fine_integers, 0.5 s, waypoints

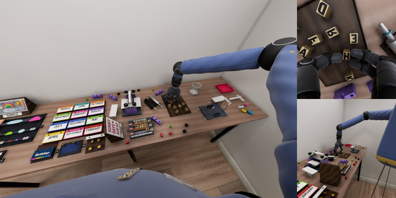R 788 -94 29, 0 0 -100, 2 100 0, 18, tips 0 -21 158, 15 20 160, -15 19 160. Base. Camera 136 9 757, 66 12 -75, 18 -98 0
78840,-9441,2877,349,31368,-61,1803,0,-2107,15827,1517,1964,16026,-1517,1928,15966,0,0,0

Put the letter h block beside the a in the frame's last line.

78801,-9433,2816,344,31381,-88,922,0,-1680,15746,1517,1545,15966,-1517,1442,15970,-2,-4,1
